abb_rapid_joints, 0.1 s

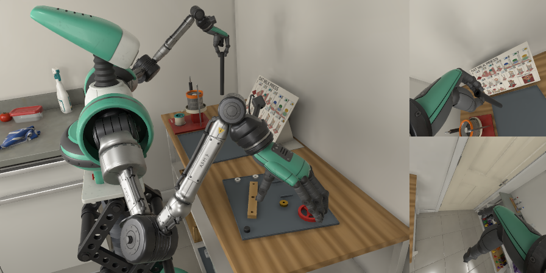R joints 8 58 46 115 44 -115 23, 334 -561 395, -1 0 -100, 77 -64 -1, 96, tips 15 -12 123, 21 106 124, 4 106 125, -13 107 122, -28 104 102. L joints 79 62 -33 78 59 -96 16, 539 480 454, 0 -1 -100, -97 -24 0, 10, tips 15 -33 124, 23 -58 126, 5 -59 125, -10 -42 56, -22 -42 51. Torso joints 333. Base. Camera 66 -1038 816, 20 87 -44, 96 -26 -8
T_ROB_R: MoveAbsJ [8.0,58.2,46.5,114.8,43.8,-115.0,23.0], vmax, fine, tool0;
T_ROB_R: g_MoveTo 96.0;
T_ROB_R: Set_thumb [15.0,-12.0,123.1];
T_ROB_R: Set_index [21.1,105.7,124.2];
T_ROB_R: Set_middle [4.0,106.3,125.3];
T_ROB_R: Set_ring [-12.5,106.7,121.6];
T_ROB_R: Set_little [-28.1,104.4,102.2];
T_ROB_L: MoveAbsJ [78.5,61.6,-33.3,78.3,58.9,-95.5,15.6], vmax, fine, tool0;
T_ROB_L: g_MoveTo 10.3;
T_ROB_L: Set_thumb [14.7,-33.3,124.3];
T_ROB_L: Set_index [23.5,-58.3,126.3];
T_ROB_L: Set_middle [5.4,-59.1,124.8];
T_ROB_L: Set_ring [-10.4,-42.5,55.9];
T_ROB_L: Set_little [-21.9,-41.7,51.3];
Set_torso [332.8];
Set_base [0.0,0.0,0.0];

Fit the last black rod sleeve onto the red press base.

T_ROB_L: MoveAbsJ [80.5,64.5,-31.8,73.2,58.6,-96.2,10.5], vmax, fine, tool0;
T_ROB_L: g_MoveTo 0.0;
T_ROB_L: Set_thumb [17.8,-53.4,117.0];
T_ROB_L: Set_index [20.8,-44.1,121.1];
T_ROB_L: Set_middle [5.4,-51.1,121.1];
T_ROB_L: Set_ring [-10.2,-42.4,55.8];
T_ROB_L: Set_little [-21.5,-41.7,51.3];
Set_base [0.0,-0.2,0.0];
